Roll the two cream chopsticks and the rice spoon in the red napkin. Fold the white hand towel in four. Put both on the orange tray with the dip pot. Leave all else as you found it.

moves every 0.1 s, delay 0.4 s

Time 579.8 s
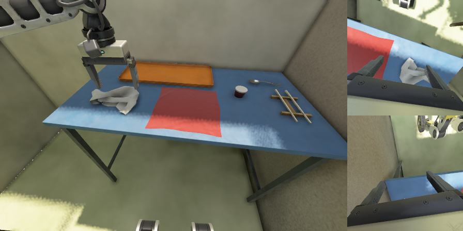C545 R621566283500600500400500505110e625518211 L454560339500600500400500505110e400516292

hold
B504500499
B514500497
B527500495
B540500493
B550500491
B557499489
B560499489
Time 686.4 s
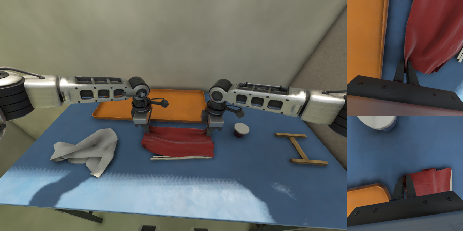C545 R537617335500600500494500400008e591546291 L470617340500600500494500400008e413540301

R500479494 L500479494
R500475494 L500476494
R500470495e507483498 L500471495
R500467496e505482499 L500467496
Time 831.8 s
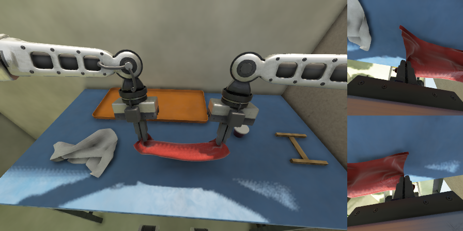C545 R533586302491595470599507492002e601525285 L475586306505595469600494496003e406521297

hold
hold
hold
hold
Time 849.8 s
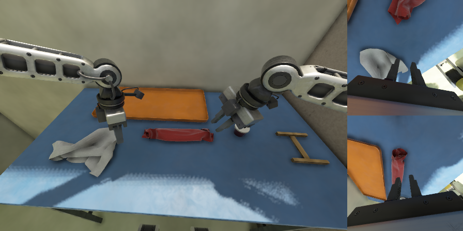C545 R533585319464592513531525408022e614540271 L451594312491598480541486410030e398513290

R500499500498503503500 L494501495499518497500
R500499500498502502500 L493501495498518496500
R499498500497502502500 L493502495498517496500
R499498500497503503500 L494502495498517497500e494500495
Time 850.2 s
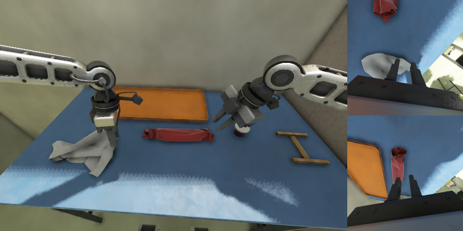C545 R534585319461591512528524407022e614540271 L449595310491597479519481404030e395515288

R500499500498503503500 L494501494499517497500e495499495
R500499500498502502500 L494501495499517496500e494501494
R499498500498502502500 L493502495498517496500
R499498501498502503500 L493502495498517497500
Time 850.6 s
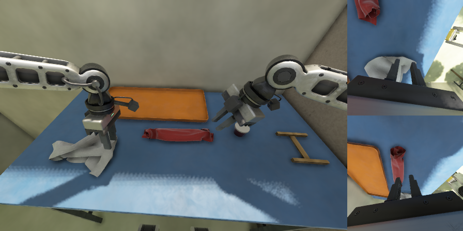C545 R533584319457590509523521405022e614540270 L446595308491597480487479403030e392516285

R500499501498502503500 L494501495498517497500
R500499500498503502500 L494501495499518496500
R500498500498503502500 L494501495499518496500
R500498500498502503500 L494501494498517496500
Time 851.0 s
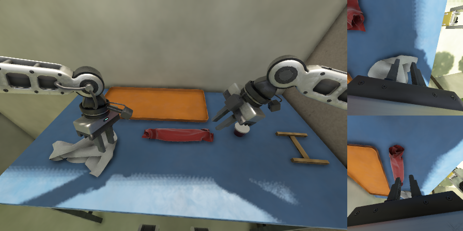C545 R533583319455589509519519404022e615541270 L443596306491598480464478409030e389517283

R500499501498502503500 L494502495498517497500
R500498501497503502500 L493502495498517497500
R500498500497503502500 L493501495498517496500
R499498500498502503500 L493501495499517496500e494500492
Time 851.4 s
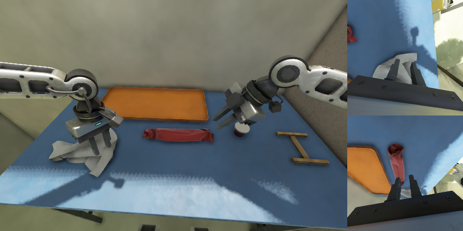C545 R533583319451587508514517402022e615541269 L440596304491598480440479423030e387519280

R499499500498502503500 L494501495499518497500
R500499500498502502500 L494501495498518497500
R500499500498503502500 L493502495498517496500
R500498500498503503500 L493502495498517496500
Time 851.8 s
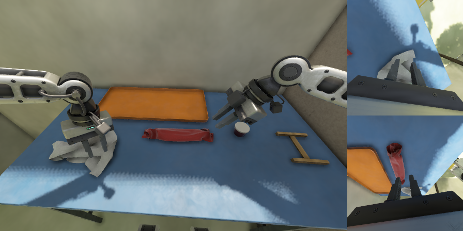C545 R533582319448585506510513401022e615541268 L437597301491597479421481442030e384520277

R499498500498502503500 L494502495499517497500
R500498501498502502500 L495501495499517497500
R500498501498502502500 L495501495498517496500
R500498500498502503500 L495502496498517496500
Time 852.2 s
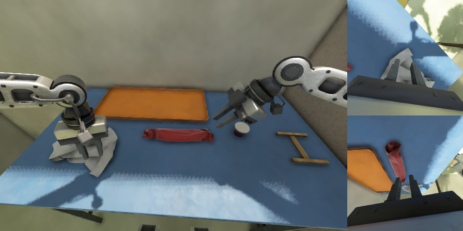C545 R533581319445584506506511401022e616542268 L434598299491598480407485466030e381521274

R500499500498503503500 L495502497499518497500
R500499501497503502500 L495502496499518497500
R499498500497502502500 L495502496498517496500
R499498500498502502500 L495502497498517496500
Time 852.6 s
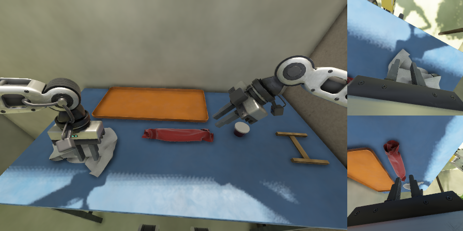C545 R533581320442582505502508400022e616542267 L432599297491597480401489492030e379523271

R500499500498503503500 L496502497498517497500
R500499500498502503500 L495504495499515497500
R500498501498502502500 L494514495499509498500
L494522495
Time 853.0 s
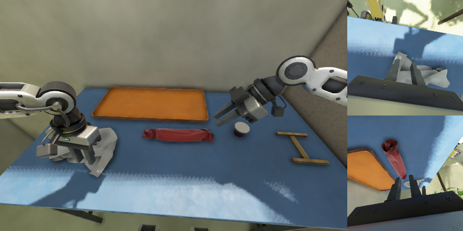C545 R532580320439579504498503400022e617542266 L429600295491598480403496523030e377525268

R500500501499501501500 L496516497
R500500500
hold
hold
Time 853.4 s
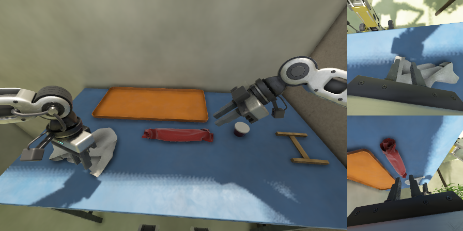C545 R532579320437577504494500400022e617543266 L427603293491597480408500540030e376526266

hold
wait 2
L500499501
hold
hold
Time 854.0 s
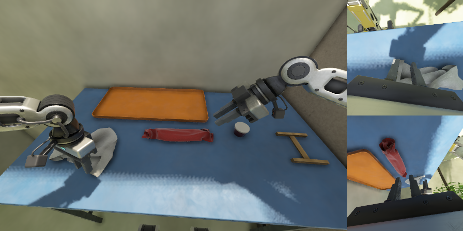C545 R532579320436577504493500400022e617543265 L426607292491597479408500540030e376527266

hold
L502508499
L503516498
L503518498e502510505
Re501496500 L503517499e500512504
L502514499
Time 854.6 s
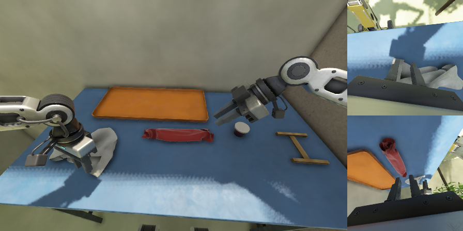C545 R532579320436577504493500400022e617543266 L427607293491597479408500540030e376528267

L500509500
hold
L499503500
hold
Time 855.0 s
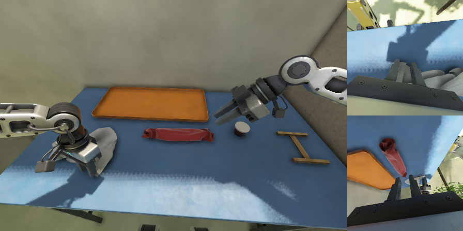C545 R532579320436577504493500400022e617542266 L428613292491597479408500540030e377531268

hold
L500503500500502500490
L500503500500503500490
L499503500500503500490
L499503499500503500490
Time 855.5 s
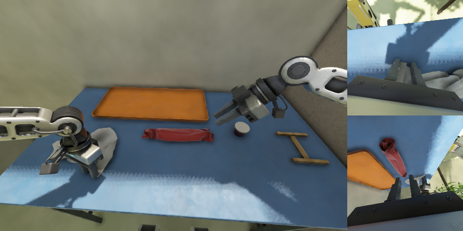C545 R532579320436577504493500400022e617542266 L428615292491597479408500540030e377532269

L499503499500499500491
L499503499500496501495
L498503499500496501500
hold
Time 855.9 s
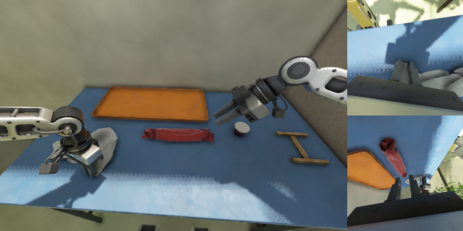C545 R532579320436577504493500400022e617542266 L428615292491597480410501543017e377532269

hold
L500499500
L502494500
L506488501
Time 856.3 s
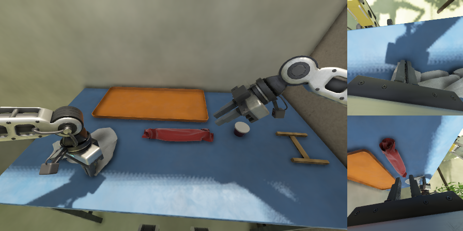C545 R532579320436577504493500400022e617542266 L428615292491598480409500540004e377532269

L507485502
L505490502
hold
hold
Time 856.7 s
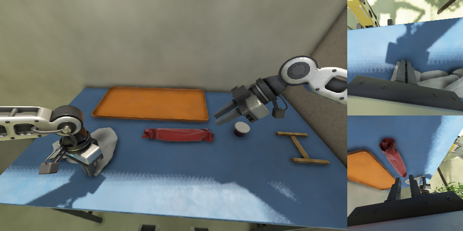C545 R532579320436577504493499400022e617542265 L429613292491597479408500540003e377531269

hold
hold
L502496501
L505491502
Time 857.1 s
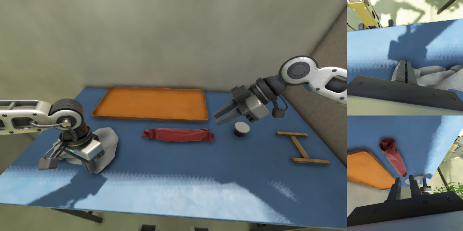C545 R532579320436577504493500400022e617542266 L431610293491597479408500540003e378530270

L506489503
L505491502
L503495501
hold
hold
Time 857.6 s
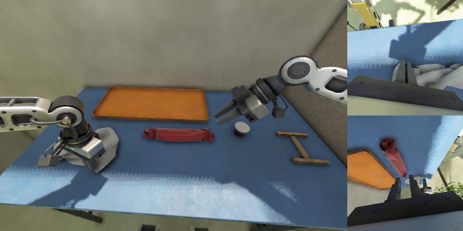C545 R532579320436577504493500400022e617542266 L432607293491597480408500540003e378530270

L500500500
hold
R500500500500500500528 L502498501
R499499500500500501500 L510492504
R498498499500499502500 L520484508
R498498498500499503500 L526475509500499500500e517486522
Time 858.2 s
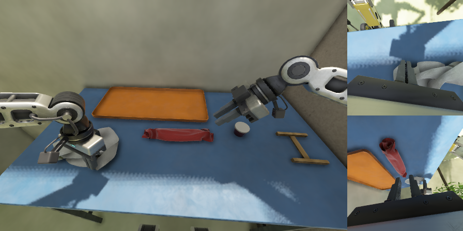C545 R532579320436577504493500400022e617542266 L433605294491597479408500540003e378529271

R497497497500499504500 L527470508500497500500
R497497497500499504500 L520476505501491501500
R497497497500499504500 L511484502502485501500
R496497497500499504500 L508488501502483501500
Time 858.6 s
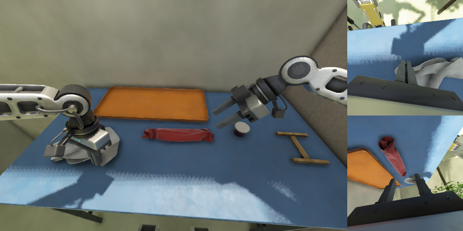C545 R532578320434575503494499400050e617542265 L439600296491597479408500540003e381527275

R496497497500499504500 L507488501502482501500
R497497498500499505500 L507487502502482501500
R497497497500499505500 L507486501502482501500
R497497497500499504500 L508485500502482501500
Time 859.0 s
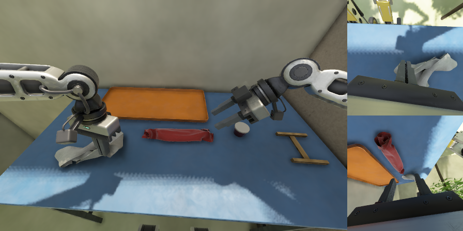C545 R530577318429571502496499400050e618543264 L447590298494598480402498521003e386522281

R497497497500498504500 L508484501502483501500e501490499
R497497497500498504500 L507484501502483501500e503488499
R497497498500499504500 L507485500502482502500
R496496498500499504500 L507484500502482502500
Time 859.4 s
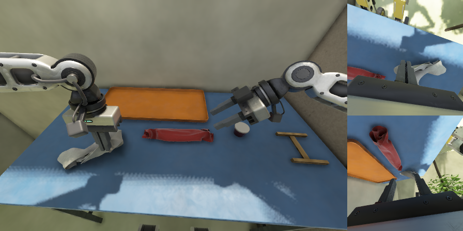C545 R529576317425566501498499400050e618544263 L450584298497598482400496493003e386519280

R496497497500499504500 L507484501502483501500
R497497497500499504500 L507484501503483501500
R497497497500499504500 L507484501503482501500
R497497497500499504500 L507484500502482501500
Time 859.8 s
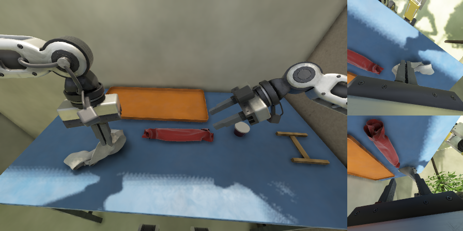C545 R527574316421561499500499400050e619545262 L454576299499599485406494466003e387514280

R497497497499499504500 L507484501502482501500
R497497497499499504500 L507484501502482501500
R497496498500499505500 L507484501502483501500e506486499
R497497497500499504500 L507485501502483501500
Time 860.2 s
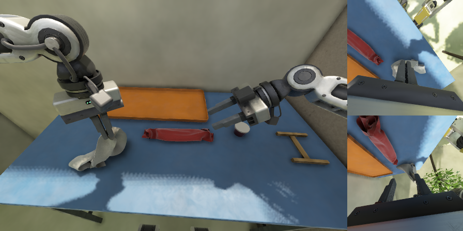C545 R526573315417556498502499400050e619546261 L457569299501599489419495442003e388511280

R497497497500499504500 L507484500502482501500
R497497497500498504500 L506484500502482501500
R497497497500499504500 L506484501502482501500
R497497497500499504500 L506484501502483502500
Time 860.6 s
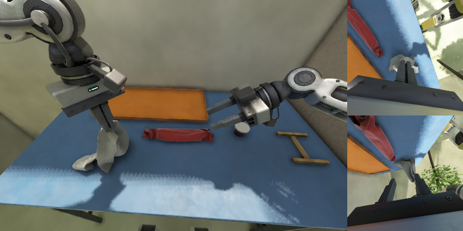C545 R525571314414551497503499400050e619547261 L459563299502600493435496424003e390507280

R497496497500499504500 L506484501502483502500
R497496498500499504500 L506484501502482501500
R497497498500499505500 L506482501502483501500e507484496
R497497498500499505500 L508471501502489501500
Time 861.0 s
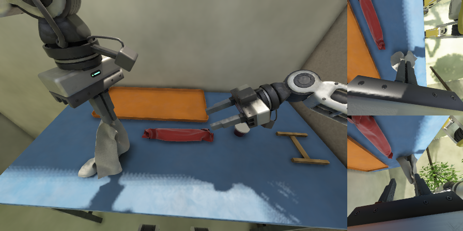C545 R523570312411545495505499400050e619548260 L463555300501600497461498408003e393500279

R497497497500499504500 L511459500501495500500
R497497497500498504500 L511452500
R497496497500498504500 L510451500e516479495
R498496497500499504500 L509455500
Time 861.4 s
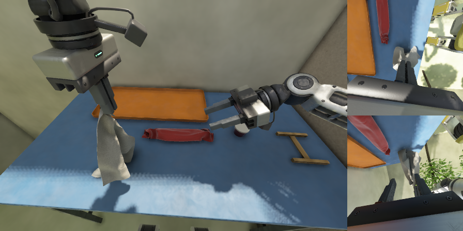C545 R522568311408539493507499400050e619550259 L466546300500600500483500401003e397493278

R497497497500499504500 L506460499
R497497497500499504500 L503466500
R497497497499499504500 L502471501
R498497497499499504500 L501477500
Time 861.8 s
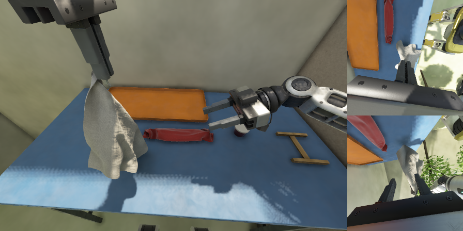C545 R521567310406533491509500400050e618551259 L470525300500600501485501401003e404485276

R498498498500499503500 L500483500
L500491500
hold
L500500500
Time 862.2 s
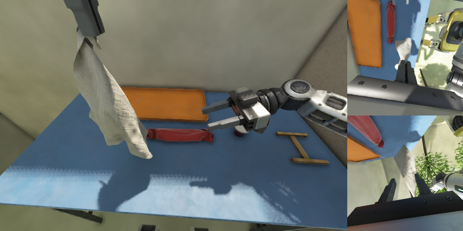C545 R519565308404527490511500401050e618553259 L471511300500600500485500401003e408481275

hold
hold
hold
hold
